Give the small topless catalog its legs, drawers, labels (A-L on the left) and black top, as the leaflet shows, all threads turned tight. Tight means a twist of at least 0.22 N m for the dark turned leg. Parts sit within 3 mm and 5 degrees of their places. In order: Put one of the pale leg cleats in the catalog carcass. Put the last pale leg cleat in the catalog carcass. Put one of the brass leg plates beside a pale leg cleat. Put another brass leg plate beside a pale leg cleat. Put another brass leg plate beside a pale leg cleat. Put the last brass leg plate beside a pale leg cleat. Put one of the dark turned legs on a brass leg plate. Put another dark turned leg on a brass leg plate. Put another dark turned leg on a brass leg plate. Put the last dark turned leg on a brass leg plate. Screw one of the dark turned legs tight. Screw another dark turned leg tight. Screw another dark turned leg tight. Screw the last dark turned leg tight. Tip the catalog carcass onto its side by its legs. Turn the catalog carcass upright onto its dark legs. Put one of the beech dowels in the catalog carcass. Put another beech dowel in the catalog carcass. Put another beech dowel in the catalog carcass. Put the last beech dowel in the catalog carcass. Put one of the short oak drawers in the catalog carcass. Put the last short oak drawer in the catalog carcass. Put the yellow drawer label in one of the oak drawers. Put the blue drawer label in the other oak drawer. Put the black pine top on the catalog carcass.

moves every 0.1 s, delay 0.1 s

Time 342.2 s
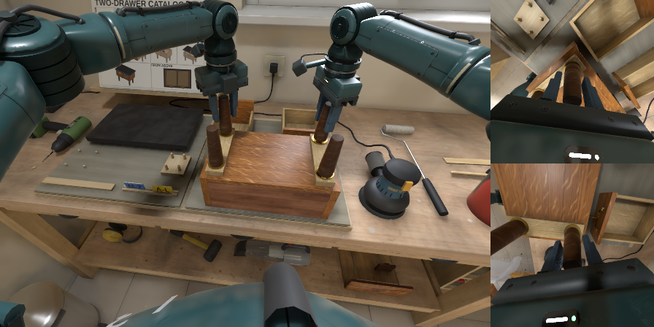C546 R553583370499600502467498594039e587534302 L492583376501600500581500559039e441526320 E508545

R500499500500440500500 L500500500500440500500e500495499
R500500500500439500500 L500500500500440500500
R500500500500441500500 L501500500500441500500
R500501500500449500500 L500500500500449500500e501496500
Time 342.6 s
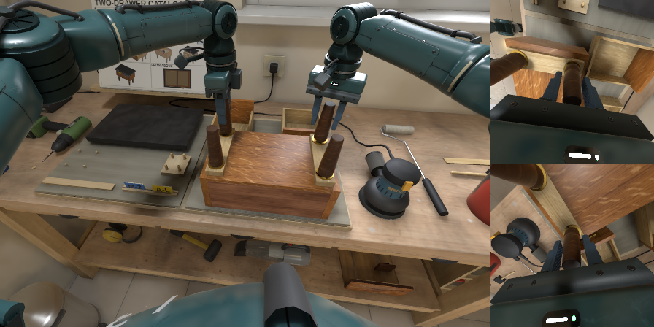C546 R553583370499600502406499534039e587534302 L492583376501600499505500600039e441525320 E508545

R500500501500461500500 L500500500500461500500
R500500500500478500500 L500500500500478500500
R500500500500492500500 L500500500500492500500
hold
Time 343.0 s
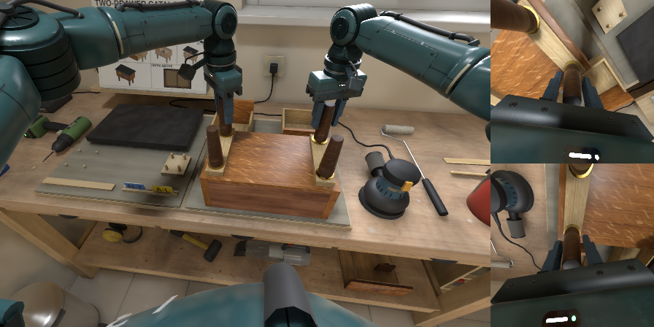C546 R553583370499600502403500477039e587534302 L492584376501600500450501587039e442524320 E508545

hold
R500500500500511500461 L500500500500511500461
R500500500500524500500 L500500500500525500500
R500500500500541500500e500497500 L500501500500541500500
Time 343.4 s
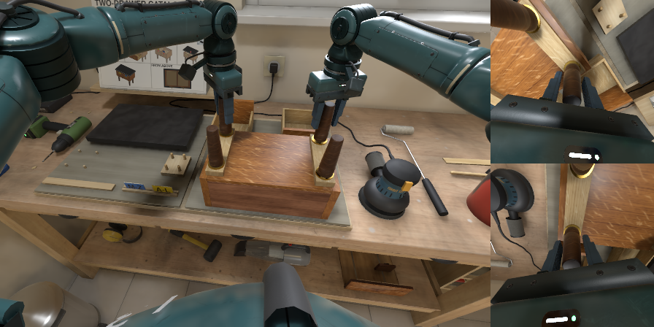C546 R553583370499600502402499482038e587534302 L492584376501600500454501589037e442524320 E508545

R499500500500553500500 L500501500500553500500
R499500500500559500500 L500501500500559500500
R499500500500560500500e501499500 L500501500500560500500e500503499
R499500500500561500500 L500501500500561500500
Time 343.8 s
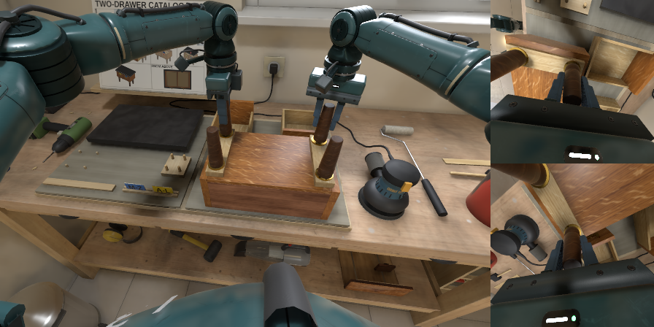C546 R553584370499600502413499550030e587535302 L492584376501600499523500597029e441526320 E508545

R499500500500561501500 L500501500500561500500
R499500500500561501500 L500501500500561499500e498502500
R499500500500560500500 L500501500500561499500
R499500500500560500500e499498501 L500501500500561500500
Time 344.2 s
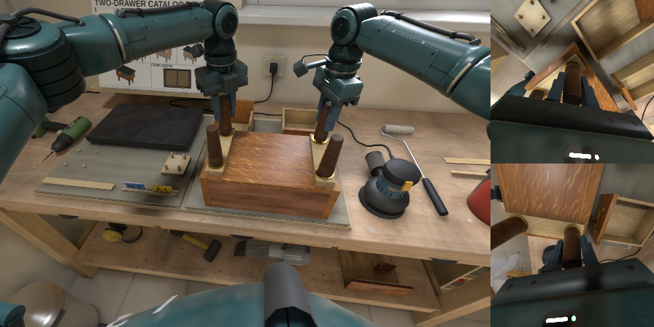C546 R553583370499600501484498599030e587534302 L492583376501600500590500544029e441527320 E508545

R499500500500561500500 L500501500500560500500
R499500500500561500500 L500501500500560500500
R499500500500561500500e500499500 L500501500500561500500e499502500
R499500501500561500500 L500501500499561500500
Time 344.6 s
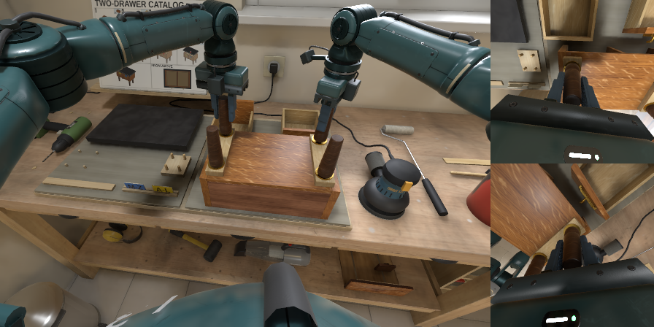C546 R553583370499600501567500575030e587534302 L492584376500600500591500458029e441528320 E508545

R499500501500561500500 L500501500499561500500
R499500501501560500500e501499500 L500501500500561500500e499501500
R499500501501560500500 L500501500500561499500
R499500501500561500500 L500501500499560500500
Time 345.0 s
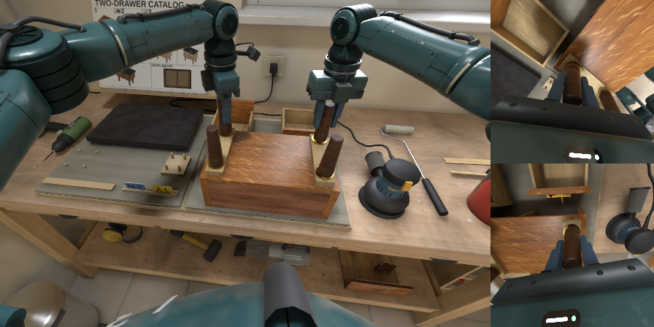C546 R553583370499600501600501495030e587534302 L492583376500600501524500403029e441529320 E508545

R499500501500561500500e500499500 L500501500499560500500e500501499
R500500501500561500500 L500501500499561500500
R500500501500561500500 L500501500499561500500
R500500501500561500500e501499500 L500501500499561500500e500503499
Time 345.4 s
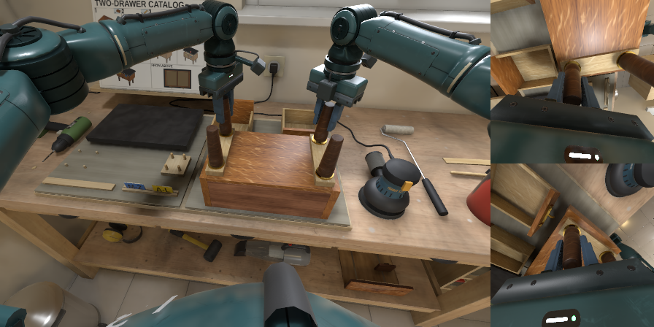C546 R553583370499600501559502419030e587534302 L492584376501600501440501420029e440529320 E508545

R500500500500560500500 L500501500499560500500
R500500500500560500500 L500501500500560500500e501500501
R500500500500559500500 L500501500500559500500
R500500500500551500500e500498500 L500501500500551500500
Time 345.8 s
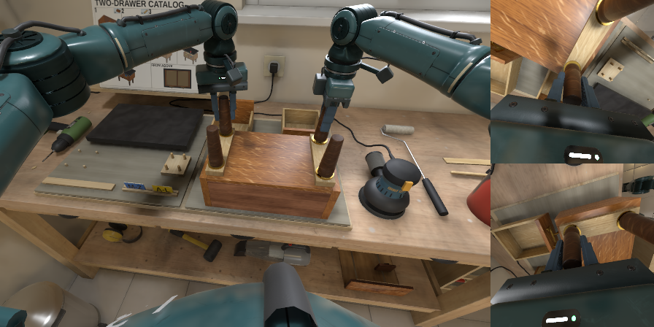C546 R553583370499600502475501403030e587534302 L492583376501600500400501496029e440530320 E508545

R500500500500540500500 L500501500500540500500
R500500500500523500500 L500501500500523500500
hold
hold
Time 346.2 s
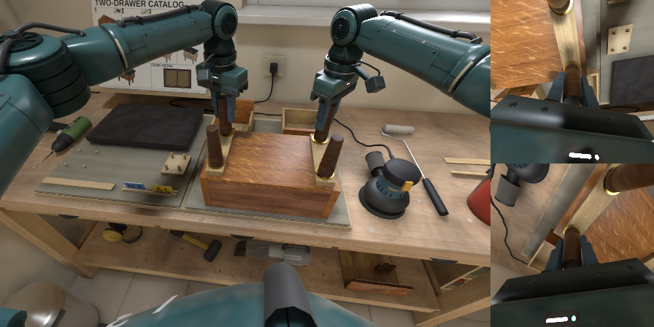C546 R553583370499600502426501433030e587533302 L492583376501600500414501551029e440531320 E508545

hold
R500500500500489500510 L500501500500489500510
R500500500500476500509 L500501500500476500500
R500500500500459500500 L500500500500459500500e500498500
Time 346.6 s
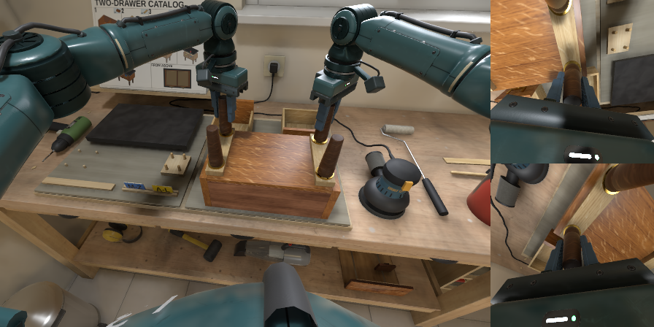C546 R553583370499600502429501429034e587533302 L492584376501600500412501547035e440531320 E508545

R500500500500447500500 L500499500500447500500
R500500500500441500500 L500499500500441500500e499496499
R500501500500440500500 L500501500500439500500
R500500500500439500500e499498501 L500500500500439500500
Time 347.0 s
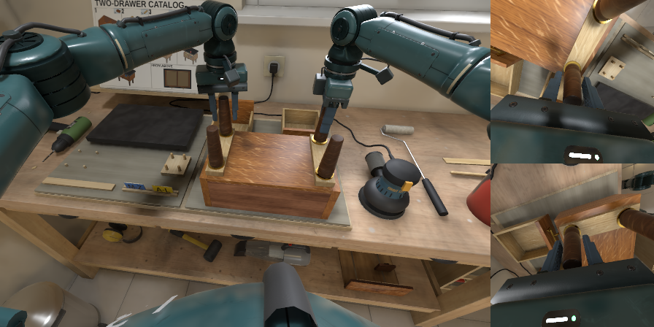C546 R553583370499600502492502400039e587534302 L492584376501600500402501479039e440531320 E508545

R500500500500439500500 L500500500500440500500
R500500500500439500500 L500500500500440500500e501496500
R500500500500440500500 L500500500500439500500
R500500500500440500500e499498501 L500499500500439500500
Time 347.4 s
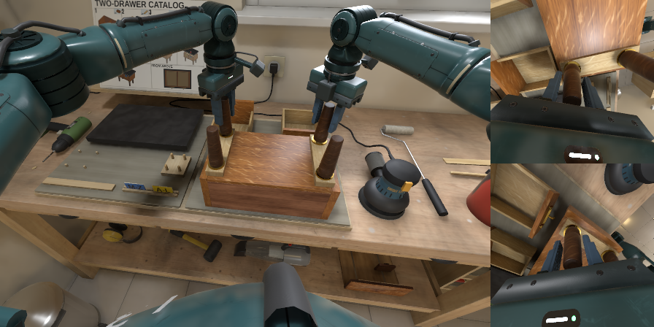C546 R553584370499600502573502431039e587534302 L492584376501600500455501411039e440530320 E508545

R500500500500439500500 L500499500500440500500
R500500500500439500500 L500500500500440500500
R500500500500440500500 L500501500499439500500e503498500
R500500500500440500500e500498499 L500500500499439500500
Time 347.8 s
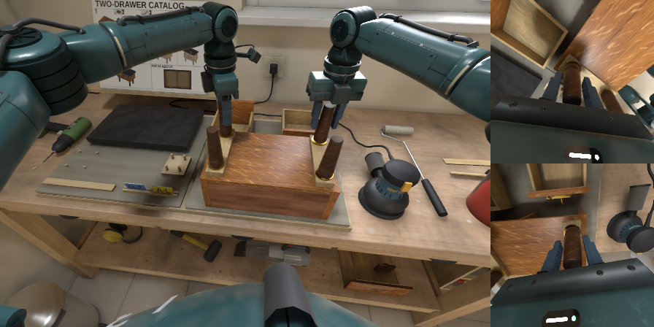C546 R553584370499600501600501502039e587535302 L492584376501600501530500405039e440530320 E508545

R500500500500439500500 L500499500500439500500
R500499500501439500500 L500499500500439500500e500497500
R499500500500439500500 L499500500500440500500
R500501500500440500500 L500501500500440500500e501495500
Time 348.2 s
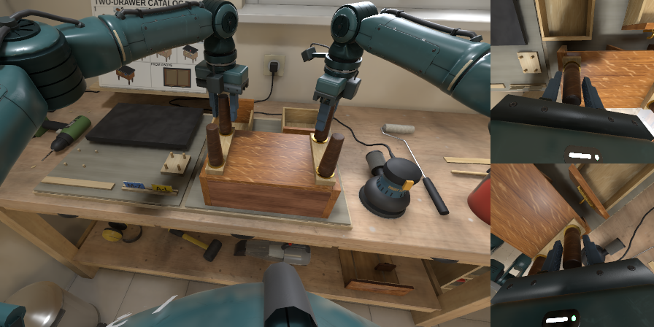C546 R553583370499600502552499585039e587533302 L492583376501600500597499475039e441527320 E508545

R500501500500440500500 L500501500500439500500
R501500500501439500500 L500499501500439500500
R500499500501439500500e502498499 L500500500500440500500
R500500500500440500500 L500500500500440500500
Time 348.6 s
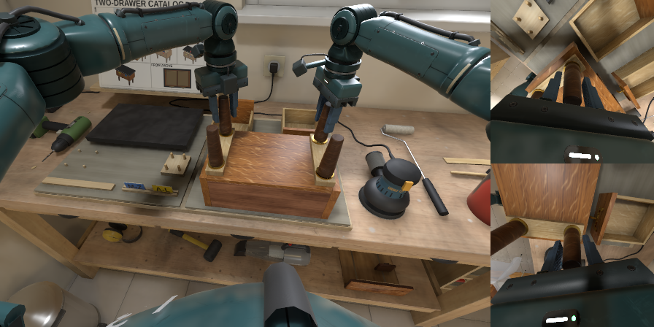C546 R553583370499600502467498594039e587534302 L492584376501600500581499559039e441527320 E508545

R500500500500440499500 L500500500500439500500e500496499
R500500500500439500500 L500500500500439500500
R500500500500441500500 L500500500500441500500e501494499
R500500500500449500500 L501499500500449500500
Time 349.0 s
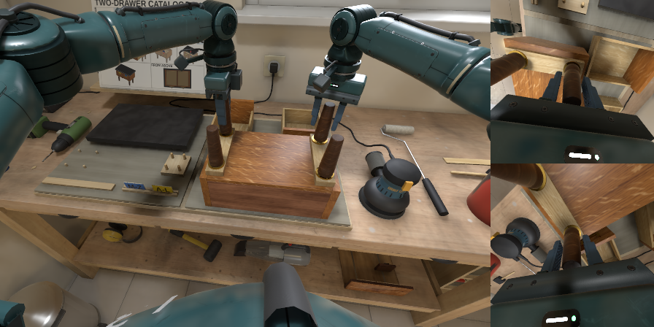C546 R553583370499600502410499544039e587534302 L492584376501600500516500599039e441525320 E508545

R500500500500460500500e500498500 L500500500500461500500
R500500500500478500500 L500500500500478500500
R500501500500492500500 L499500500500492500500
R500501500 L500501500
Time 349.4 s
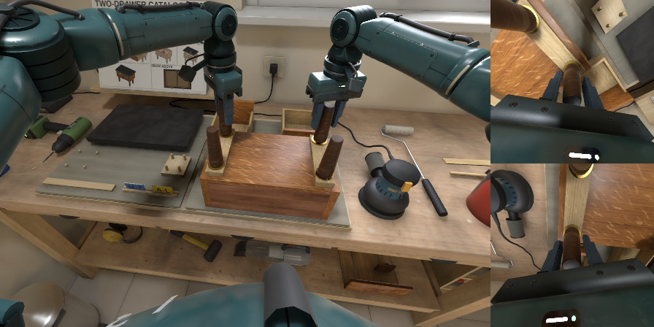C546 R553584370499600502403499477039e587535302 L492584376501600500450501587039e441524320 E508545

hold
hold
hold
R500500500500512500461 L500500500500511500461
R500500500500525500500 L500500500500524500500
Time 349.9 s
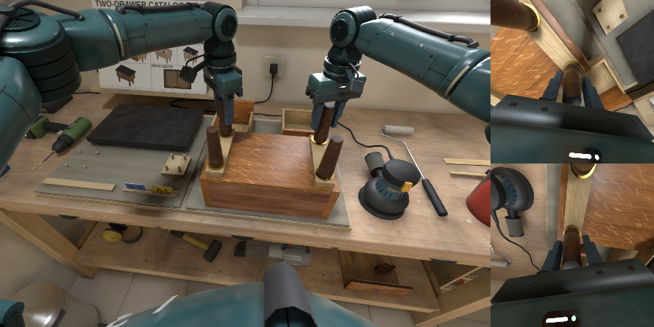C546 R553584370499600502403499476039e587535302 L492585376501600500449501586039e441524320 E508545

R500500500500540500500 L500500500500541500500
R499500499500553500500e501498499 L499500500500553500500
R499500499500559500500 L499500500500559500500e500502500
R499500500500560500500 L499500500500560500500
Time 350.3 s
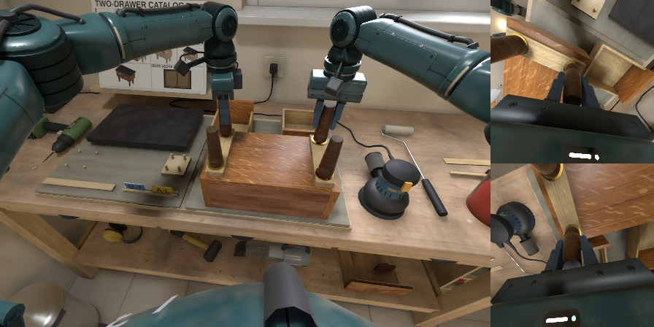C546 R553583370499600502405498530030e587534302 L492584376501600500501500600030e441526320 E508545

R499500500500561500500 L499500500500561500500
R499500500500561500500 L499500500500561500500e499503500
R499500500500561501500 L500500500500561500500
R499500500500560501500e501498499 L500500500500561500500
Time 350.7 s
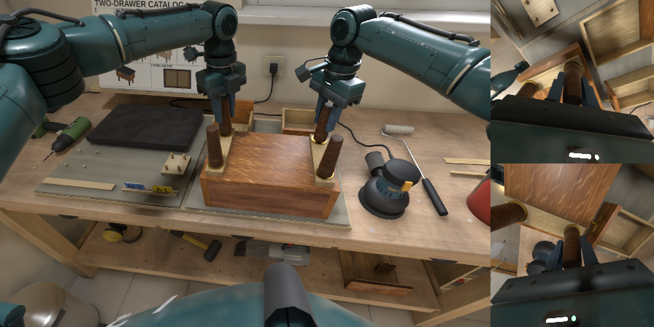C546 R553583370499600502453498588030e587534302 L492584376501600500571500570030e441527320 E508545

R498500500500560500500 L500500500500560500500e500501500
R498500500500561500500 L500500500500560500500
R498500500500561501500 L500500500500561500500
R498500501500561501500 L500500500500561500500e499502500
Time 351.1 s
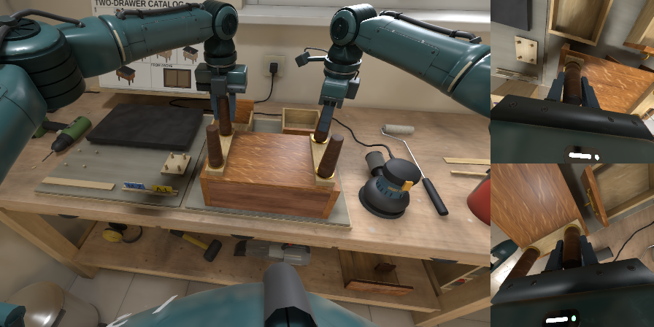C546 R553583370500600502539499592030e587533302 L492584376501600500600499490030e441527320 E508545

R499500501500560501500 L500500500500561500500
R499500501500560501500 L500500500500561500500
R499500501500561501500e501499500 L500500500500561500500e501501501
R499500501501561500500 L501501500500561500500
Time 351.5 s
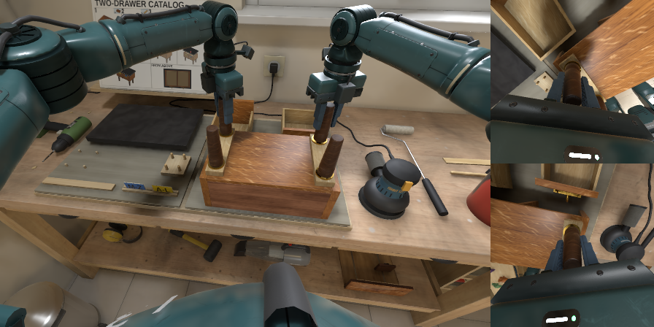C546 R553583370499600501596500528030e587534302 L492584376501600500555500416030e440529320 E508545

R499500501501561500500 L501501500500561500500
R499500501500561500500e500499500 L501501500500560500500e502501501
R499500501500561501500 L501501500499560500500
R499501501500560500500 L501501500499561500500
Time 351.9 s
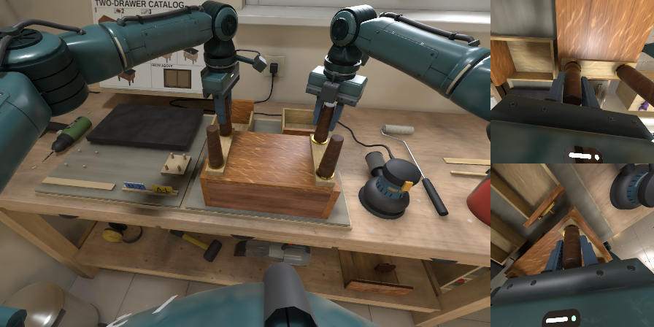C546 R553583370499600501575502434030e587534302 L492584376501600501459501409030e440530320 E508545

R500501501500560500500e501499500 L500501499500561500500e499501500
R500501501500561500500 L500501499500561500500
R500501500500561500500 L500501499499561500500
R500501500500559500500 L500501499499559500500
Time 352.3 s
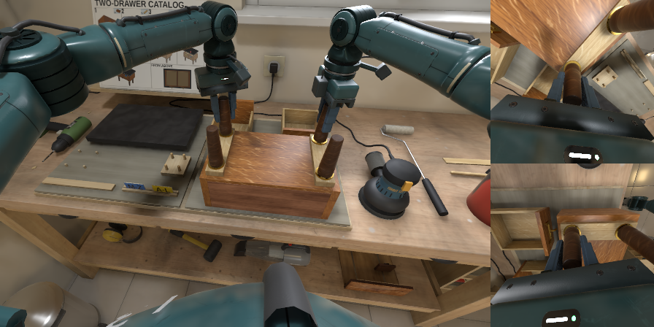C546 R553584370499600501497501400030e587534302 L492584376501600501403501474030e440530320 E508545

R500501500500551500500e501498499 L500501499499551500500e501500500
R500501500500540500500 L500501499500540500500
R500501500500523500500 L500501499500522500500
L500501499500508500500
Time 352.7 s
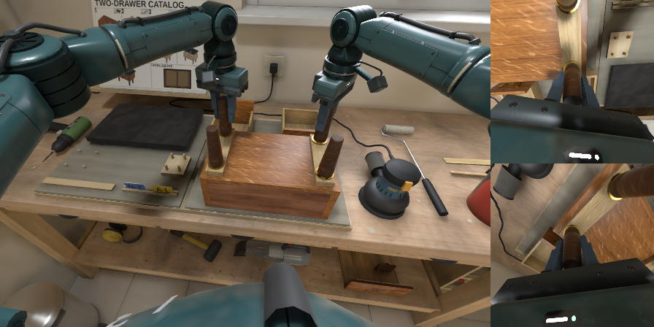C546 R553584370499600502430500428030e587534302 L492584376501600500411501546030e440531320 E508545

hold
hold
R500501500500489500510 L500501499499488500510
R500501500500475500509 L500501499499475500500
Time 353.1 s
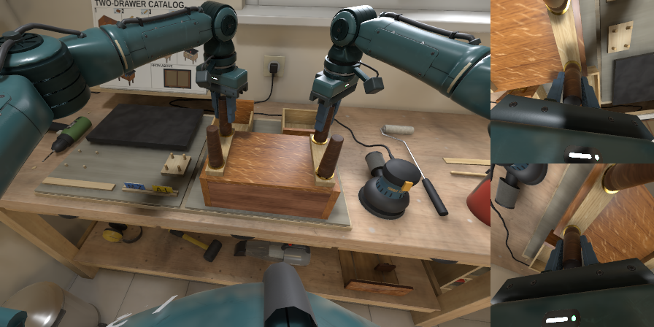C546 R553584370499600502425500434030e587534302 L492584376502600500415501553030e440531320 E508545

R500500500501459500500 L500501499500459500500
R500499500501447500500 L499499500500446500500e499497500
R500500500500441500500 L500499500500441500500
R500500500500440500500e499498500 L500499501500440501500e503495500
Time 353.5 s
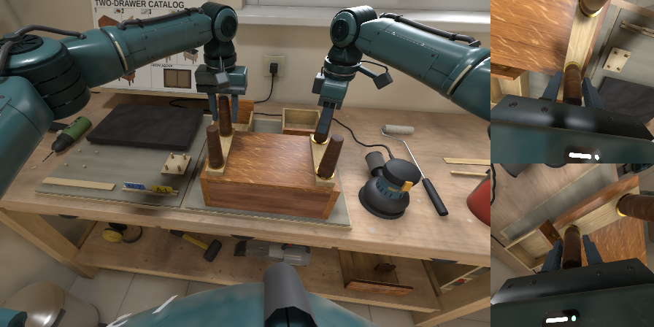C546 R553584370499600502471502404039e588534302 L492584376502600500400502500040e440531320 E508545

R500500500500439500500 L500501500500439501500
R500499500500439500500 L500500500500439500500
R500500500500439500500 L500500500500439500500e501498500
R500500500500440500500 L499500501500439500500
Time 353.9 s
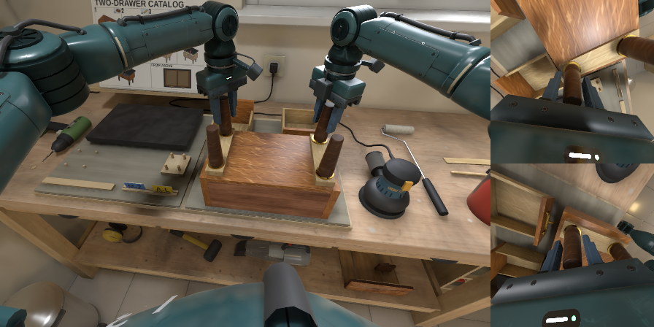C546 R553583370499600502556502417039e587534302 L492584376501600500437501423040e440530320 E508545

R500500500500440500500e500497499 L500500500500440500500
R500500500500439500500 L500500500500440500500e501497500
R500500500501439500500 L500499500500439500500
R500500500500440500500 L500499500500439500500
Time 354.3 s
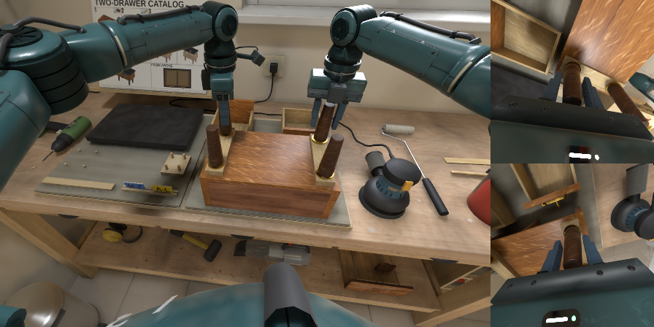C546 R553583370499600501600502491039e587533302 L492584376501600500520500402040e441529320 E508545

R500501500500440499500 L500501500500440500500e501497500
R500500500500439500500 L500501500500440500500
R500500500500439500500 L500500500500439500500
R501500500500440500500e499498501 L500500500500439500500
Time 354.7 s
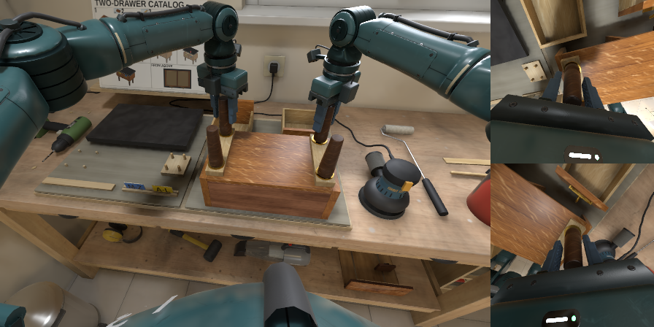C546 R553584370499600501570500571039e587534302 L492584376501600500589499453040e441528320 E508545

R500500500500440500500 L500500500500439500500e500496499
R500499500501439500500 L500500500500440500500
R500500500501439500500 L500499500500440500500
R500501500500439500500 L500500500500439500500e501496500
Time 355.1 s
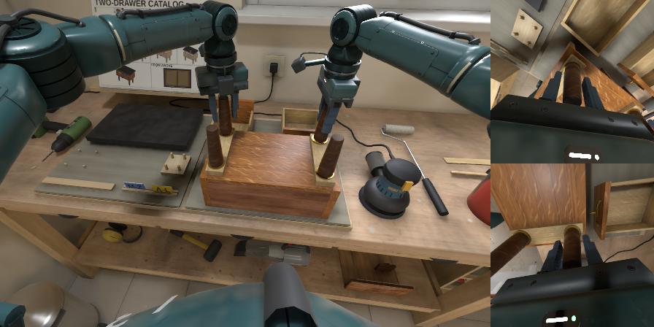C546 R553583370499600502489498599039e587534302 L492584376501600500592499540040e441527320 E508545

R500500500500440500500 L500500500500439500500
R499500500500440500500e500497499 L500500500500440500500
R500500500500439500500 L500500500500440500500e500496499
R500499501500441500500 L500499500500441500500
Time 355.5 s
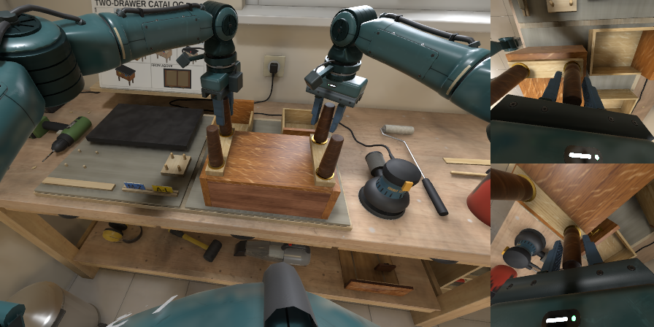C546 R553583370499600502416498554039e587534302 L492584376501600500527500596040e441526320 E508545

R500500500500449500500 L500499500500449500500
R500501499501461500500 L500501500500460500500
R500500500501478500500 L500501500500477500500
R500500500500492500500 L500500500
